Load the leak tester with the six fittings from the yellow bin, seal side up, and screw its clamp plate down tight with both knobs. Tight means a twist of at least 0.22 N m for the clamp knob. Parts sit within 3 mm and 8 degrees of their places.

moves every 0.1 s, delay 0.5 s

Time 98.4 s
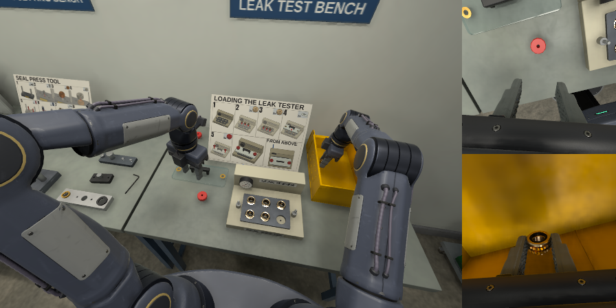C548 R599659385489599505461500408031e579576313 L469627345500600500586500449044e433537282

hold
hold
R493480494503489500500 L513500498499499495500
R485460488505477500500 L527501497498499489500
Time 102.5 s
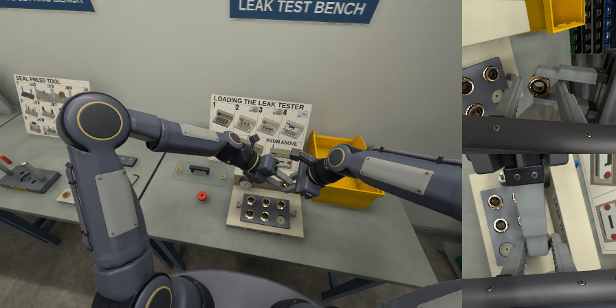C547 R545635339464588531532481593031e585539259 L545633339579560486552422465044e442552314

L500499499500500500460
hold
L500500499500500500469
hold
hold
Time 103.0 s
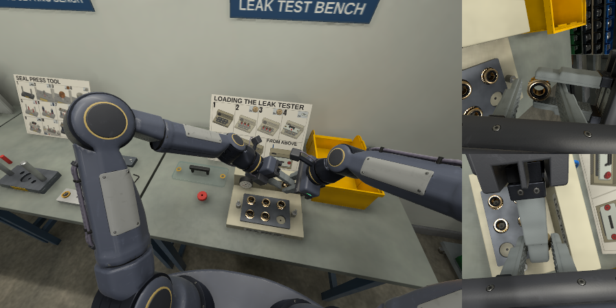C547 R545635339464588531533481593031e585539259 L546634339579560486552422465044e444553316

hold
hold
hold
R500499499500500500514
R500499499500500500511
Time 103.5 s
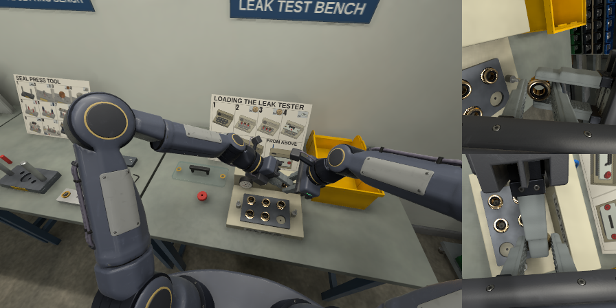C547 R545635339464588531533481593031e585539259 L546634339579560486553422465030e444553316

hold
L499499499
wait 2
R501496498
R503490496
R507483493500501499500
R513477490499503499500
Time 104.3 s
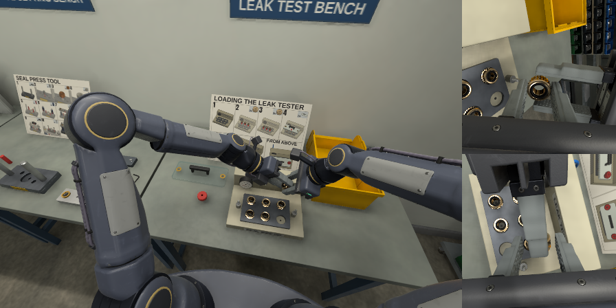C547 R545635339464588531533481593042e585539259 L546634339579560486553422465030e444553316

R521479488495508500500
R529489487489515499500
R533498488486520498500 L500505496501500506500
R535500490486523498500 L500515490503500516500
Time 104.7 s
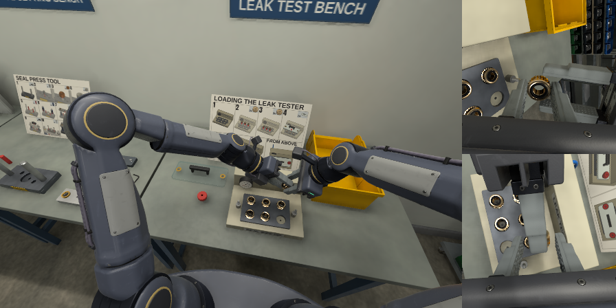C547 R547632338464588531533481593042e585539257 L546634339579560486553422465030e444553316

R536501489486524497503 L501522484504500525500
R536502488487524496500 L500526482505500530500
R534502489488523495500 L498526482506500532500
R533501489489523495500 L497525482506500532500
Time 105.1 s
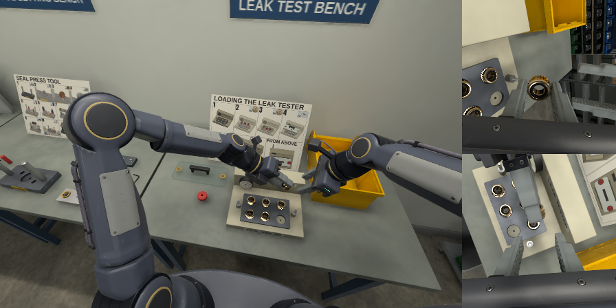C547 R557626333470592526547490588042e584537248 L546634339578560486553423465030e444553316

R534501489490524494500 L497525483506499532500
R534501489491524494500 L497526484506499530500
R532500490492523493500 L497527487505500524500
R528500491493520493500 L497526493503500513500
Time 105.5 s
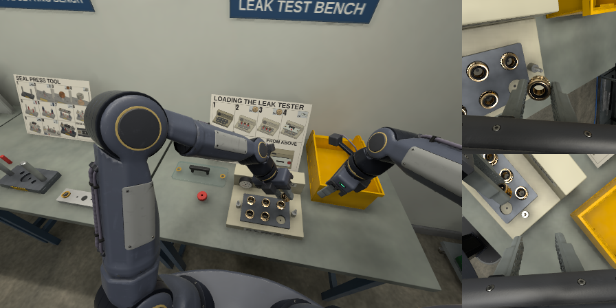C547 R573626329482597516575503566042e584537248 L546645332550586490577450461030e462546306

R519500494495514495500 L498520497
R508500496498507498500 L498509499
R501499498
L499499498
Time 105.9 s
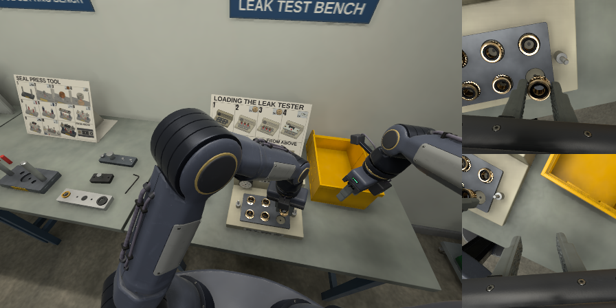C547 R588627325494600506594504534045e584538249 L545656325507600499591493459030e489546292

hold
hold
hold
R497499499
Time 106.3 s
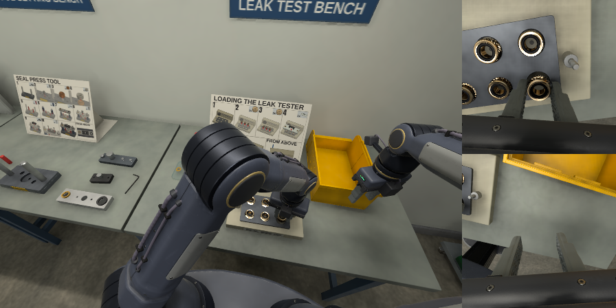C547 R595627322500600500599500516045e584538251 L545663324500600500591500459030e498550291

hold
hold
hold
L498501500
L498504500
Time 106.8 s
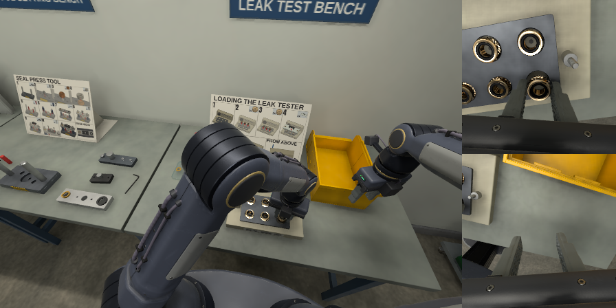C547 R595627322500600500599500517045e584538251 L545663324500600500591500459030e498550291

L498506500
L499506499
L499504499
L499503499
hold
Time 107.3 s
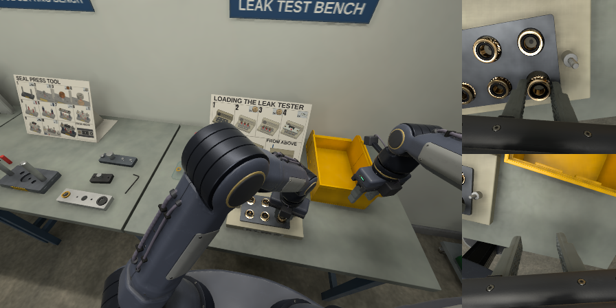C547 R594627322500600501599500517045e584538251 L545663324500600500591500459030e498551291

hold
hold
hold
hold
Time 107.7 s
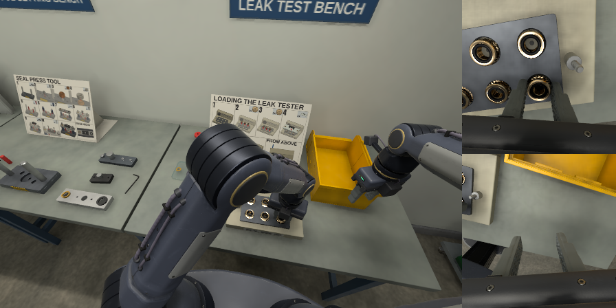C547 R594627322500600501599500517045e584538251 L544666324500600500591500459030e499552292

L499499500
hold
hold
hold
L499499499500500500514
L499499499500500500509
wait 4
L499494499
L499485499
